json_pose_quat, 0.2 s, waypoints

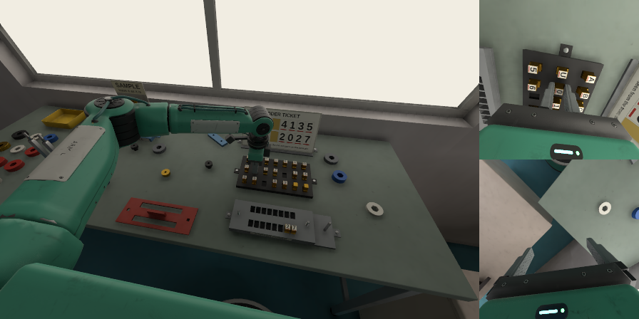R 428 -549 231, -1 0 -100, 58 81 -1, 110. L 609 32 36, 0 0 -100, 100 -1 0, 20. Base. Camera 134 11 568, 69 12 -72, 17 -99 0
{"right": {"position": [0.428, -0.549, 0.231], "rotation": [0.002, -0.307, -0.952, 0.003], "gripper": 0.110}, "left": {"position": [0.609, 0.032, 0.036], "rotation": [0.002, 0.711, 0.704, -0.001], "gripper": 0.020}, "base": [0.000, 0.000, 0.000]}

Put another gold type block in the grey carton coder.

{"left": {"gripper": 0.006}}
